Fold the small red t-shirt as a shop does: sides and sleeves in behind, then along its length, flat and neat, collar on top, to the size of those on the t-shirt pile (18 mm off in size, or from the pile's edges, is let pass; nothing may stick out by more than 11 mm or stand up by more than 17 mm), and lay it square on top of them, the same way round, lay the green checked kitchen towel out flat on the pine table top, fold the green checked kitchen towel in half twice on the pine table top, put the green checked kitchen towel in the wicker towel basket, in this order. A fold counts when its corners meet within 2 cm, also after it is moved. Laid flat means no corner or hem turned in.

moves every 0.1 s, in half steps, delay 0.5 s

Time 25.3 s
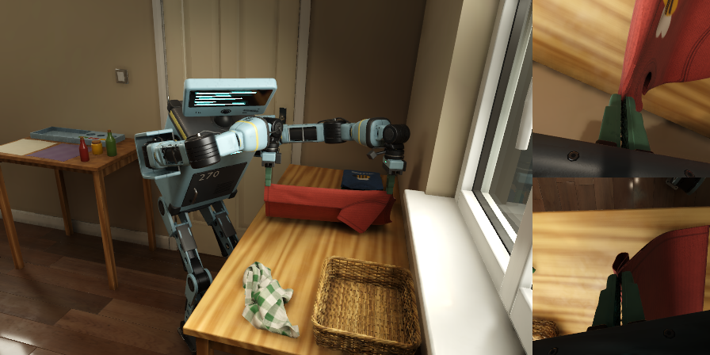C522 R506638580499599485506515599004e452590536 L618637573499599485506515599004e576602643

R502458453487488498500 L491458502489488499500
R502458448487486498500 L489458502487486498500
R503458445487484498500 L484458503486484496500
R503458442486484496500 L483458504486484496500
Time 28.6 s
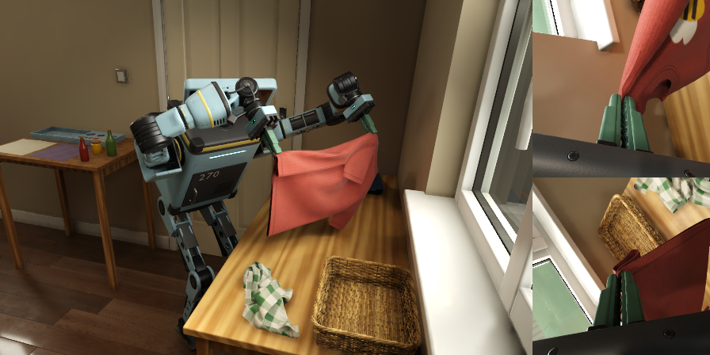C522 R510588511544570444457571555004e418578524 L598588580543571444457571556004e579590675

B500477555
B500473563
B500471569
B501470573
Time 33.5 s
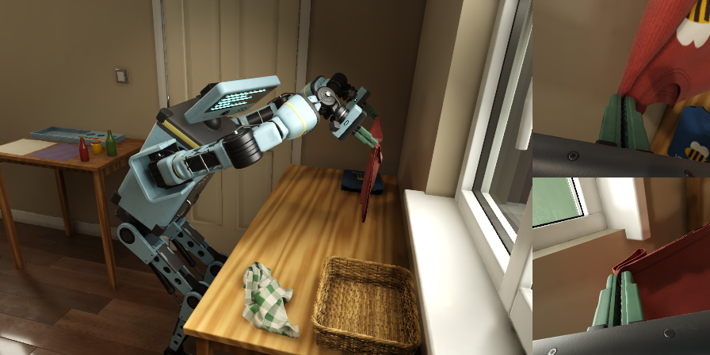C522 R593587539580556478446583515004e487586519 L623587647580556478446583515003e527591702

R535500488498500494500 L533500490498498494500
R523500493 L522500492
R513502497 L513500497
R503502500 L503502500
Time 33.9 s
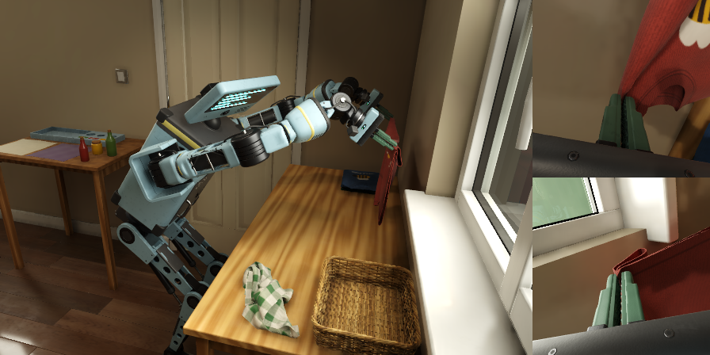C522 R606587535583550477452587513004e492588529 L636587643583550477452586514003e531592689

R494506502 L493506501
R484508503501500502500 L485508505501500502500
R478510505501500504500 L480510507501500504500
R473512505501500504500 L474514507501500504500e494498539
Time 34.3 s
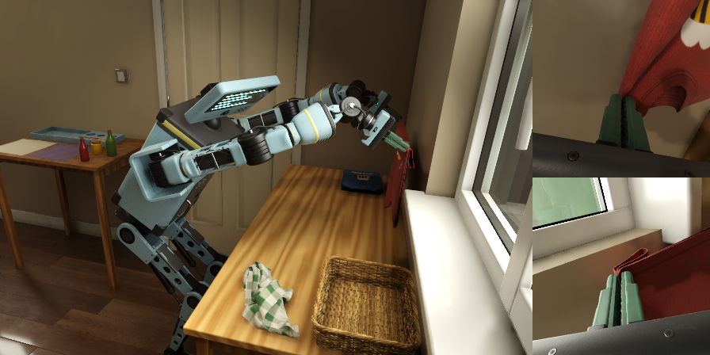C522 R613588532585547476454588513004e495589537 L643588641585547477454588512003e532592682

R471516506502500506500 L471518509502500506500e493498541
R470518508501500507500 L469516510501502507500
R470518508501500507500 L470518508501502507500
R470520508502500506500 L470522508501500507500
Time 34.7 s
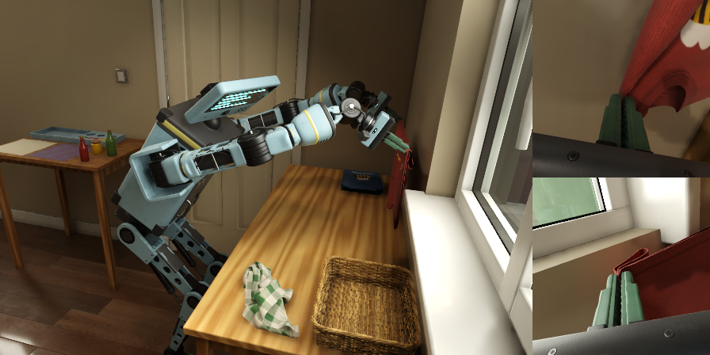C522 R610589533584549477453587513004e494589531 L640589642584549477453587513003e531593687

R470522508502500506500e485498471 L470522508
R467524507501500507500 L468524509501500504500
R465526509501500507500 L465528512502500506500
R464532510501500507500 L465532512502500509500
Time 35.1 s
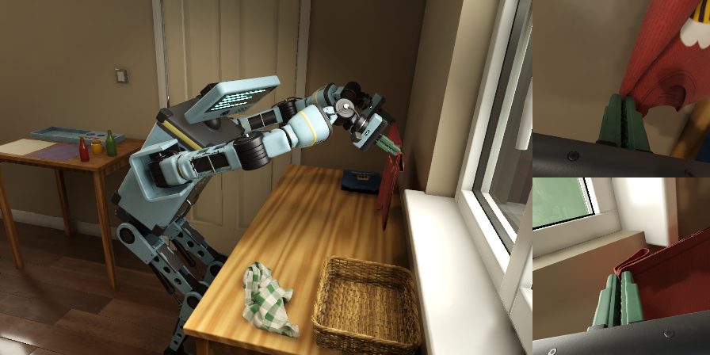C522 R604593535582552477450585514004e491590523 L635592643582552477450585514003e530594695

R462536509502500506500 L462536511502500509500
R461538510502500506500 L461538510501500507500
R458540510501500507500 L459540511501500507500
R457540511502500509500 L458542512502500509500e486506533
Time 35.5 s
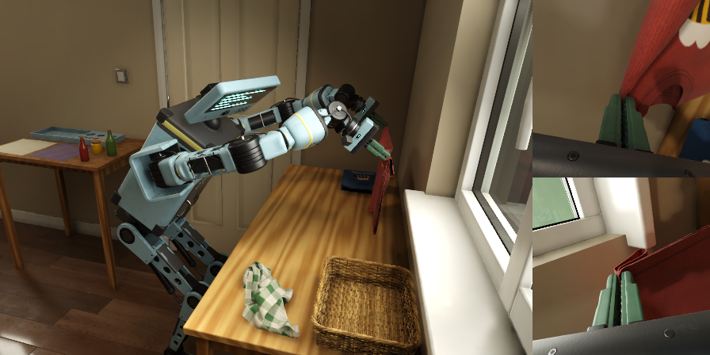C522 R596599537579557478446582515004e488590516 L626598645580556478446583515003e528596704

R457542511502500509500 L456544514502500509500
R457544511502500509500 L455544512502500509500
R457546511502500509500e486508478 L455546512502500509500
R457546511502500509500e485504479 L456546514502500509500
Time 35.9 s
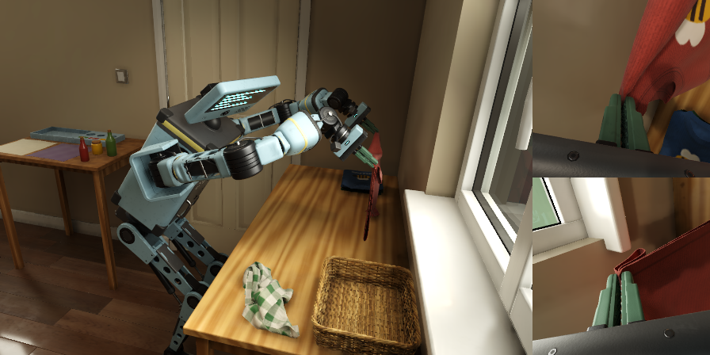C522 R588607540577560479442580516004e485593510 L618607648577560479442580516003e526600712

R455546512502500509500e490512482 L456546514502500509500
R454546511502500509500e487516479 L455546512502500509500
R455544512501500507500 L455546512502500509500
R457546511501500507500 L455546512502500509500
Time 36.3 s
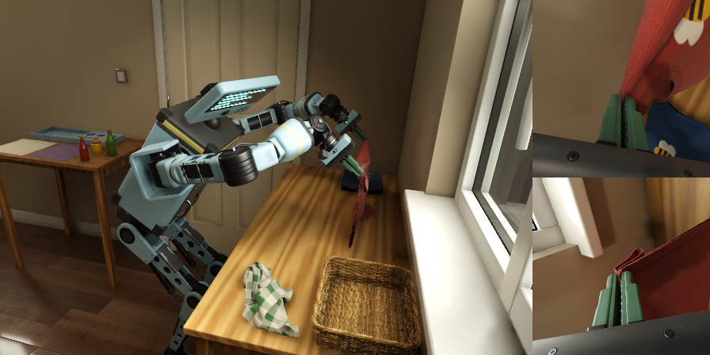C522 R578617542573565480437576518004e482595504 L608617651573565480437576517003e522602719

R457542511502500509500 L455542512501500507500
R457542511502500509500 L457542511501500507500
R458542512501500507500 L458542512502500509500
R458542510501500507500 L458542512504500507500
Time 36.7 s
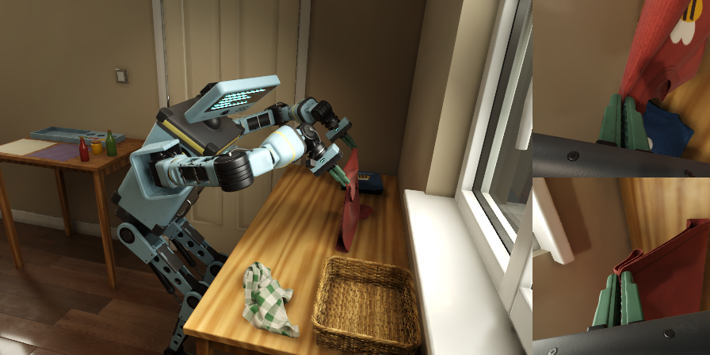C522 R569626545570569481433572519004e479598500 L599626653569569481433572519003e518606726

R458540510502500509500 L458540512502500506500
R457540511502500509500e492508491 L458540512501500507500e481504521
R455542512501500507500e493506492 L458542512502500509500
R455542512501500507500 L455542512502500509500
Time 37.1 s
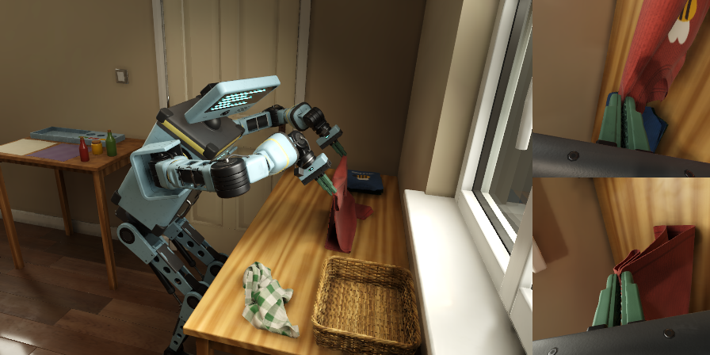C522 R558637548565574482429568520004e477602497 L588636656565574482429568519003e514609731

R455544512502500509500 L454544514502500509500
R455542512504500507500 L454542514501500507500
R454544511502500506500 L454544514501500507500
R454544511501500507500 L454544514502500509500
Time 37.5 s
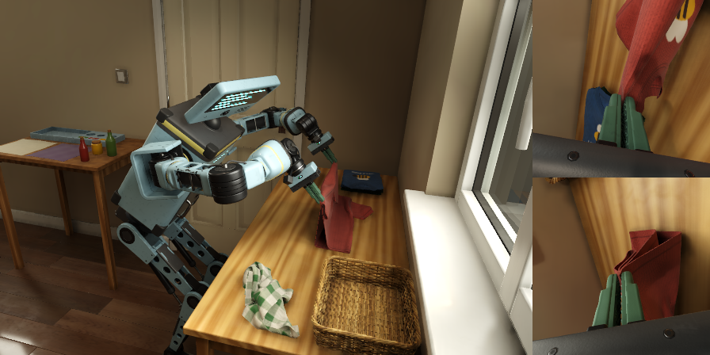C522 R549646551561577483426564521004e476604495 L579645659561577483426564521003e510611736

R455542512502500509500 L455544512504500507500
R455542512502500509500 L455542512502500506500
R457542511501500507500 L455542512501500507500e479504515
R457540511501500507500 L457540511502500509500
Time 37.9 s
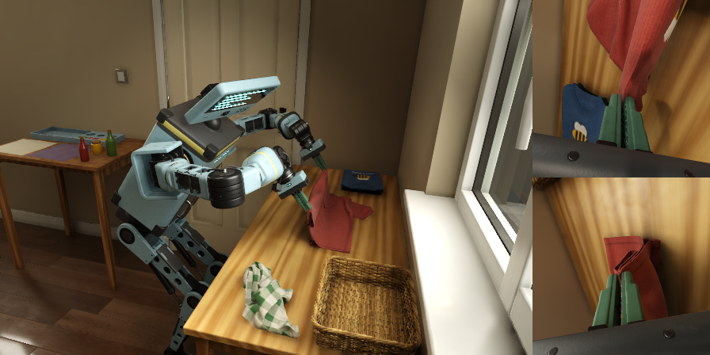C522 R538655553557581484422559522004e475609493 L568655662557581484422559521003e505615740

R459538511502500509500 L459538511502500509500
R462538511504500507500 L462538511502500509500
R464534510502500506500 L464534510502500506500
R467530507501500507500e503510503 L467530510502500506500
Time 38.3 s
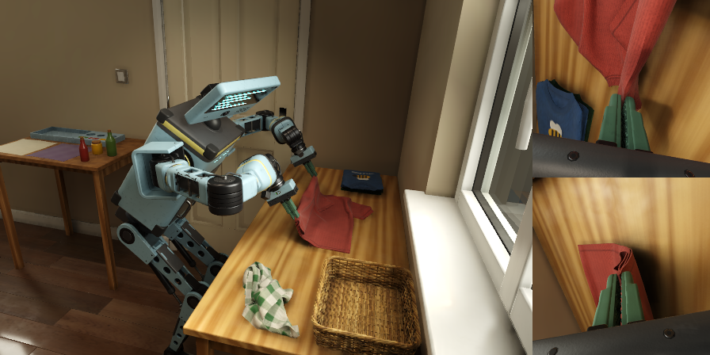C522 R528665556552584485419554523004e475613492 L558665665553584485419555522003e501617744

R470528508501500507500e504506505 L468528509501500507500
R472526508502500506500 L472526508501500507500
R477522507502500506500 L477522507502500506500
R485512505 L487512503
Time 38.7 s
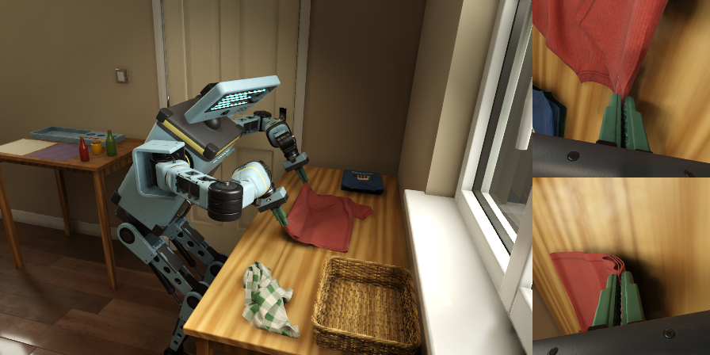C522 R521672558548586487417550524004e475618492 L551672667548586487417550523003e498619746

R494504502 L496504501
hold
hold
hold
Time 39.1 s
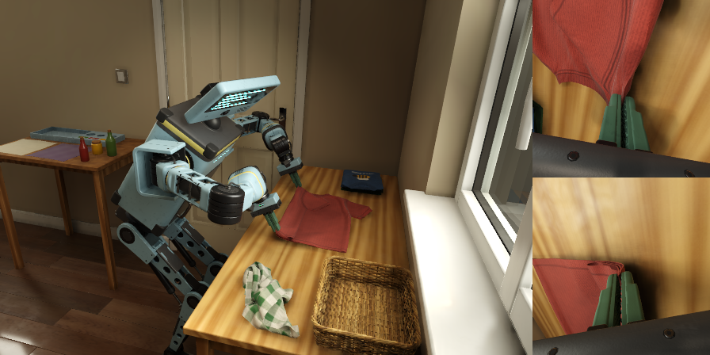C522 R514678560544589488415546524004e475620493 L544678669544589488415546524003e495620747

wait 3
R497506500 L496506501
R493512501500500503500 L493512501500500503500
R490514503501500504500 L490514501501500504500
R491514505 L489516502501500504500
R493514504501500502500 L491514502
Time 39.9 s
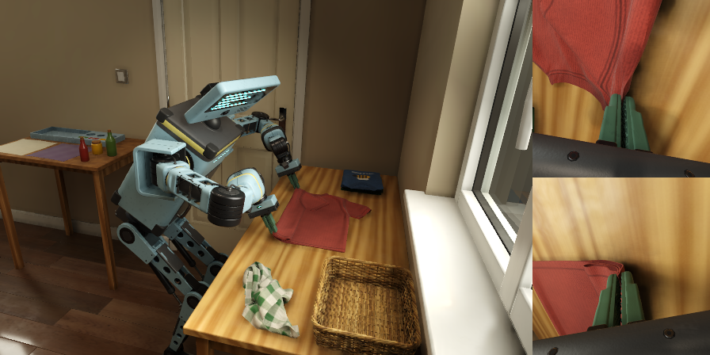C522 R513679561544589488414545524004e475620493 L543679669544589488414545524003e495620748

R494510502500500503510 L494510502501500502510
R497506500500500503509
hold
R500500500
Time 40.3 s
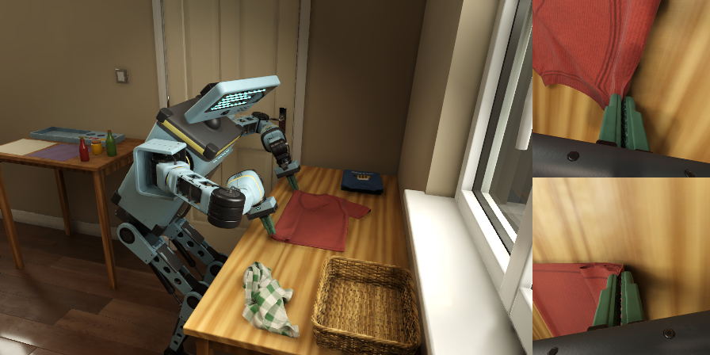C522 R511682561542590488413543525004e475622493 L541682669542590488413543524003e495621748

hold
hold
hold
hold
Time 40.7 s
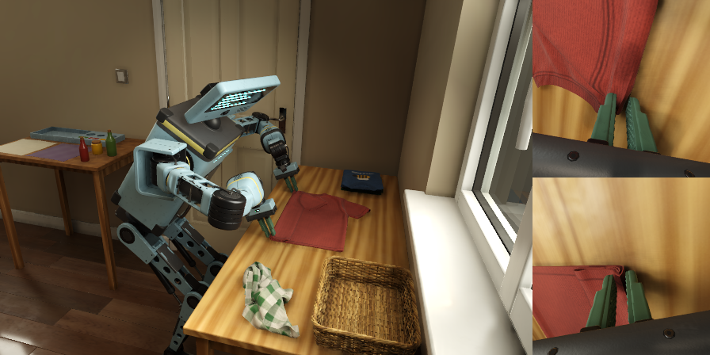C522 R510684561541591488413542525013e475623493 L540683669541591489413542524013e495621748

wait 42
R500500500500500500513 L500500500500500500513
hold
hold
hold
hold
R497494500 L497496500500500503500
R496488501501500502504 L496488501500500503504
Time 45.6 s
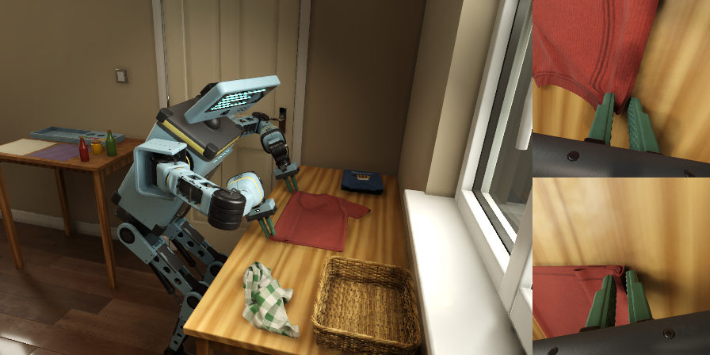C522 R510684561541591488413542525026e475623493 L540683669541591489413542524026e495621748

R493480501502500506500 L494478502501500504500
R491472502502500509500 L491472502502500509503
R491466502502500511500 L490468503503500510500
R491464502502500511504 L490464503503500510500
R491464502502500511500 L491464502503500510500
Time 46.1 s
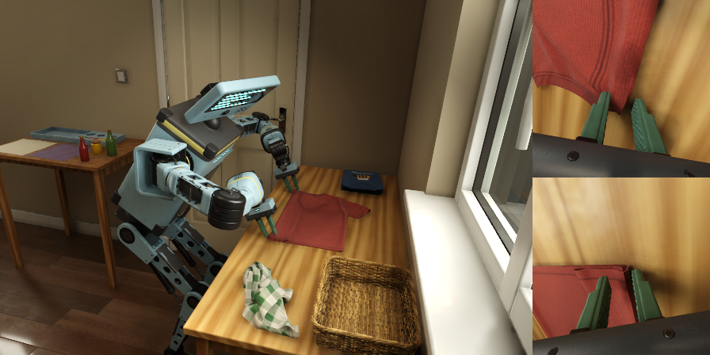C522 R510682562540591489413542525030e475622493 L540682669540591489412541524028e495621748

R493464501503500513500 L496464501503500513500
R500466500505500515500e496470498 L503464500505500515500
R509464498505500515500e497474500 L511464498506500516503
R517464496504500517500e500480503 L517464496504500517500e534480478
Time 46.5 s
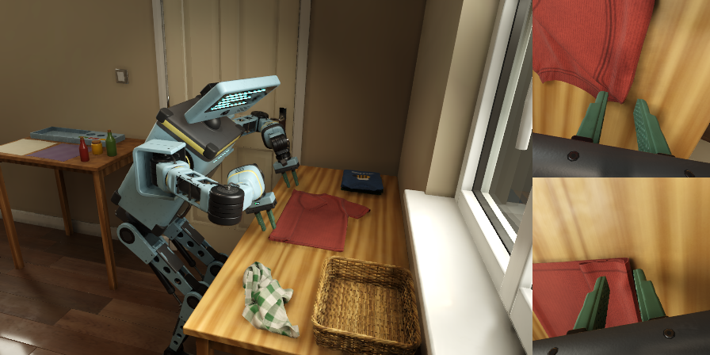C522 R508675562533594491410534525034e475618493 L538675670534594491410535525031e495619748

R522464495506500519500 L522464495506500519500
R522466495504498517500 L522466495506500519500
R517474496503498516500 L518474493505500515500
R510486497503500510500 L510486497502500509500
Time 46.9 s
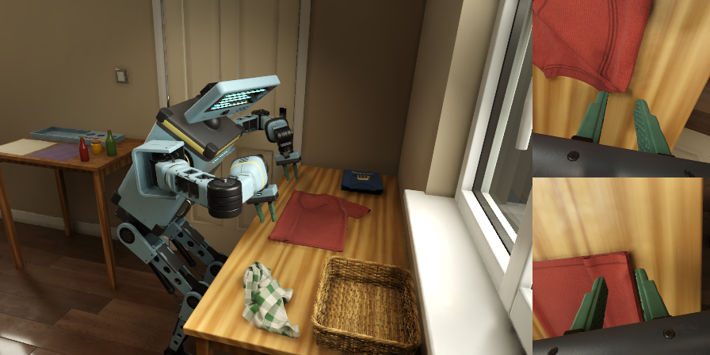C522 R508666562522597494406522527034e474612492 L539666670521598494406522526034e499616745

hold
R500500500
L500500500
hold
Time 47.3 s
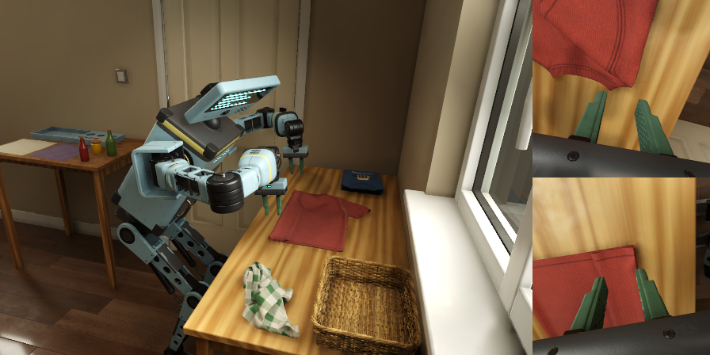C522 R513660561510599497404510526034e475609493 L543660669510599497404510527034e506612740

hold
hold
L503500500
hold
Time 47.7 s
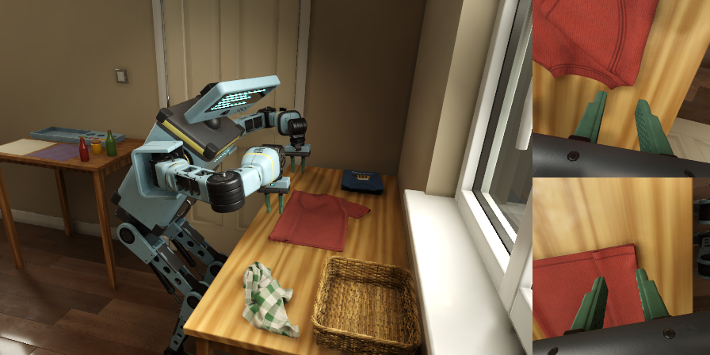C522 R513659561509600498404509527034e475609493 L543659669508600497404509527034e506612739

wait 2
B505500500
B517500500
B531500500
L507506499501500502500 B539500500
L504504499 B536500500
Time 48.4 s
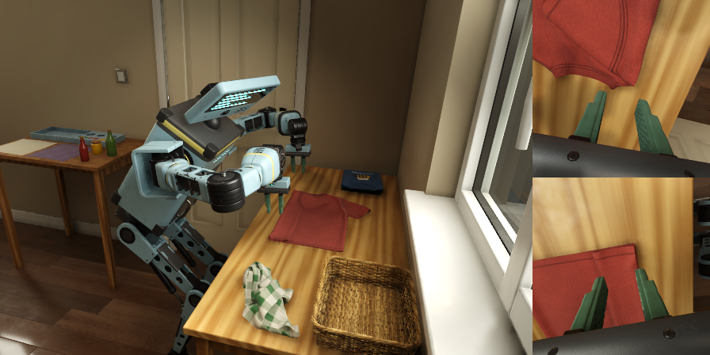C522 R513659561509600498404509527034e475609493 L543659669509600497404509527034e506612739

B523500500
hold
hold
hold
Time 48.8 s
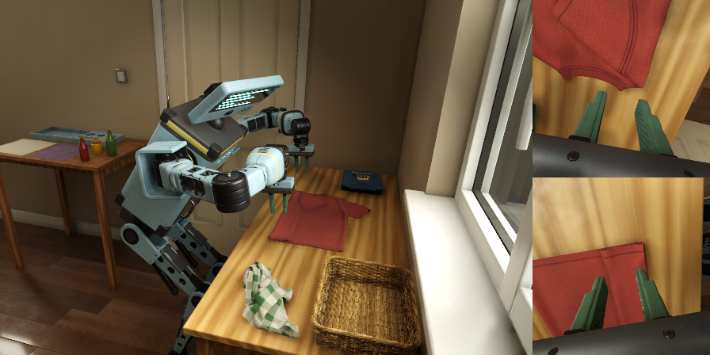C522 R522659558509600498404509527034e486609490 L552659666509600497404509527034e518612736

hold
L504502499
hold
hold
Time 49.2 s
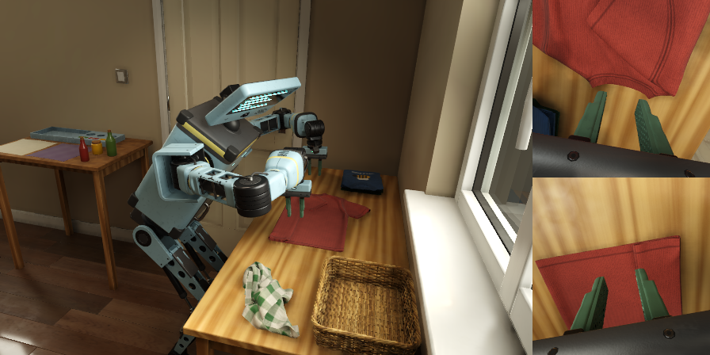C522 R530659556508600498404509527034e492609489 L561659664508600498404508527034e524612734

hold
hold
R513502497 L516502488
R523504493500500503500 L534504476501500502500
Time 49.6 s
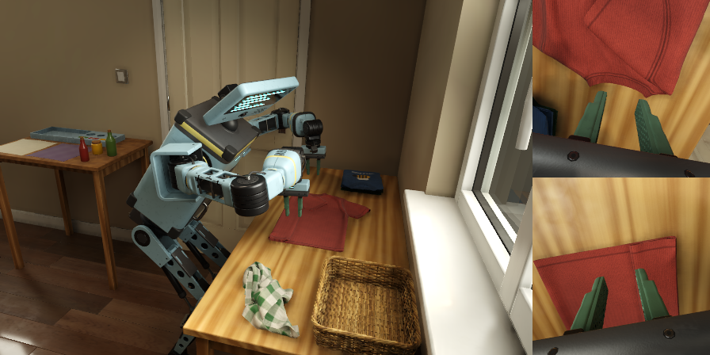C522 R530659556509600498404509527034e492609489 L560659664508600498404509527034e523612734

R533506490 L547506465
R539506490501500502500 L553508460500500503500
R543506489503500503500 L558508458500500503500
R548506488501500504500 L563506454501500502497
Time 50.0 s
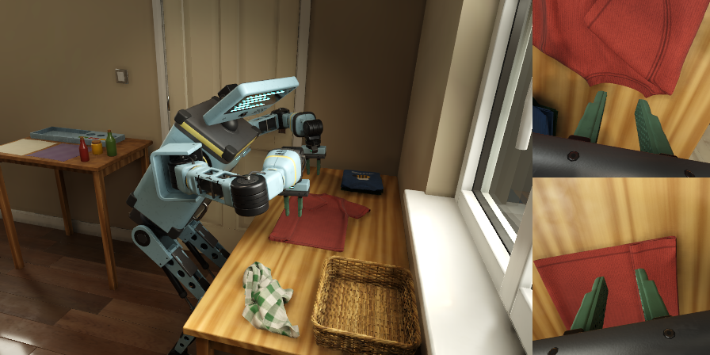C522 R531659556508600498404509527034e492609489 L562659662508600498404508527034e524612733

R549508487 L569506448503500503500e546490434
R551508485500500503500 L572508449
R554508486 L573508447501500502500
R552510487501500502497 L571510447500500503500
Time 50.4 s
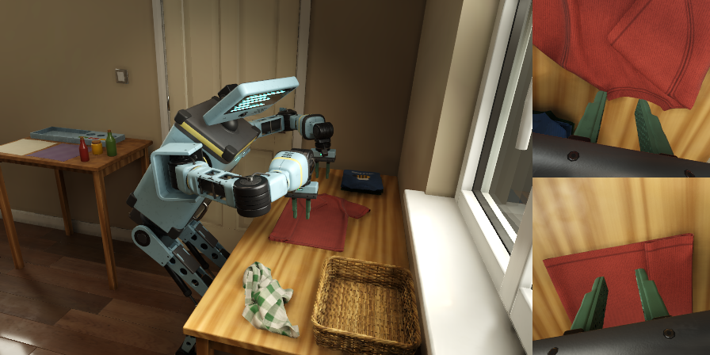C522 R540661553505600499404505527034e494611491 L575661653506600498404506527034e534612723

R551510485501500502500 L569510448
R549510487500500503500e520502523 L569510451501500502500
R546510489500500503500e518498524 L564510455e523500417
R542510490 L558510460
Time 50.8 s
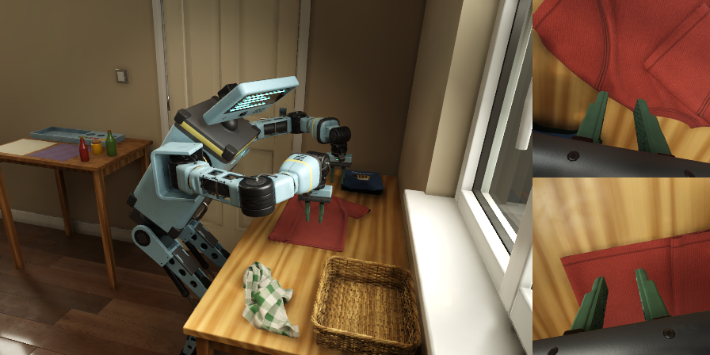C522 R550663550503600499404503527034e498612494 L588663643503600499404503527031e544611707

R536510490500500500500 L552510466500500500500
R530514492501500502500 L542514472
R525514495 L531512478
R516514497 L522514486
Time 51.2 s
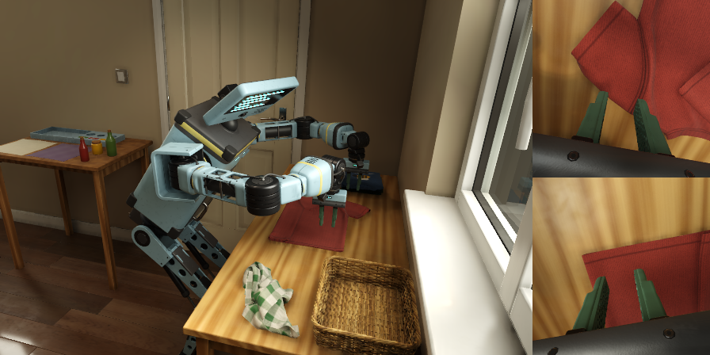C522 R561665547501600500404501527031e502613499 L603665632500600500404500527031e551612688

R509518498 L513518494
R506522498 L507524499
R504528499 L504528499
R503530500 L503530497
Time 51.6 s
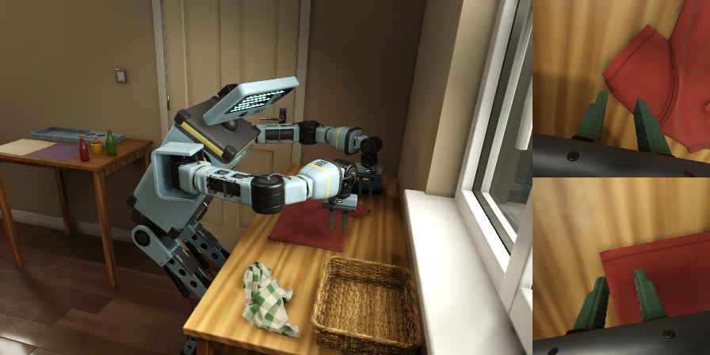C522 R568668545500600500404500527031e505615503 L613668626500600500404500527031e552614673

R503528500 L502528499
R502524499 L503524500
R500514500 L503514500
hold
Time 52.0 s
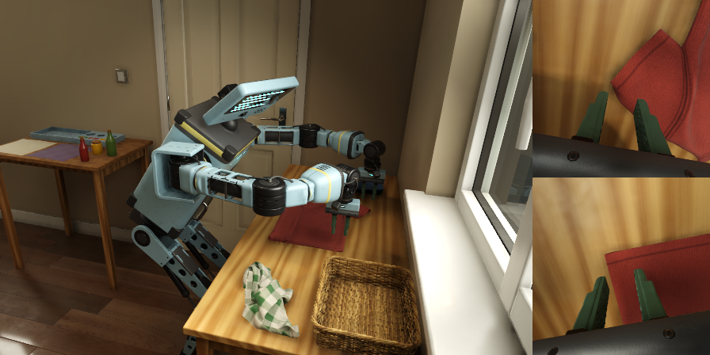C522 R570674544500600500404500527031e505618504 L615674625500600500404500527031e552617670

R500500500
hold
hold
hold
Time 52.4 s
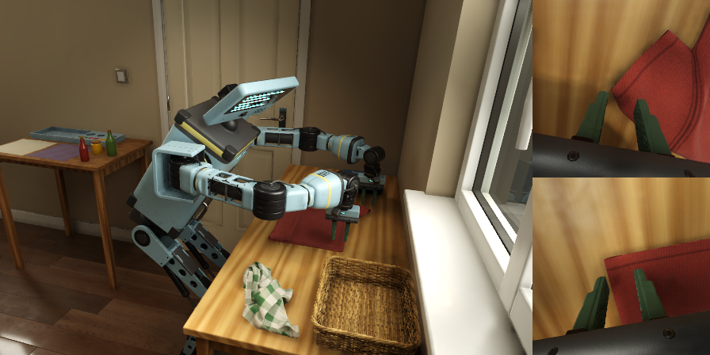C522 R570678544500600500404500527031e505620504 L615678625500600500404500527031e552620669

L498500501
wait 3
R502506496 L500506500
R503514495 L500514500
R505522493 L500522500
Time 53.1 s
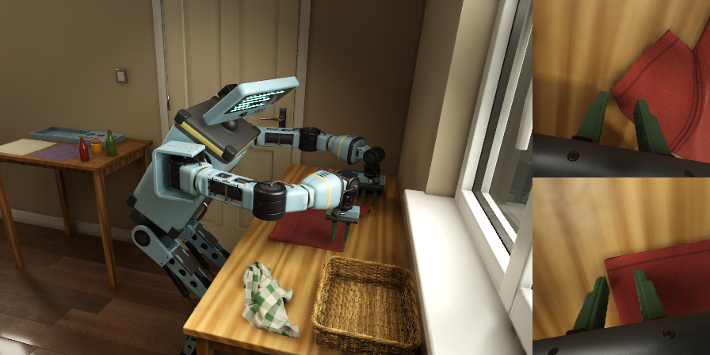C522 R570678544500600500404500527031e505620504 L615678625500600500404500527031e552620669

R503524495e500504500 L501522502
R502522493 L501522502
R503516495 L498518501
R500514497 L500514500500500500497
R500512500 L501510502e500498497
